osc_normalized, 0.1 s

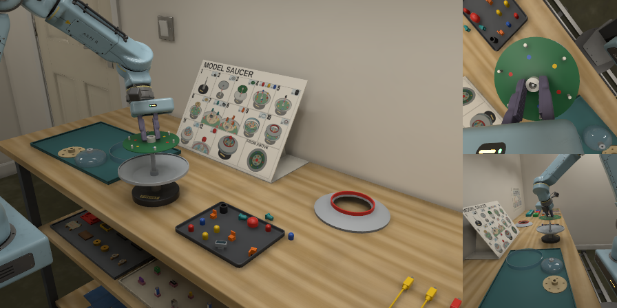R 434 -180 170, -23 -44 -87, -88 47 -1, 21. Base. Camera -129 -993 552, 67 62 -41, 68 -73 0

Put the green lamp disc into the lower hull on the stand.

[0.000, 0.001, -0.013, 0.000, 0.000, 0.000, 1.00, 0.000, 0.000, 0.000]
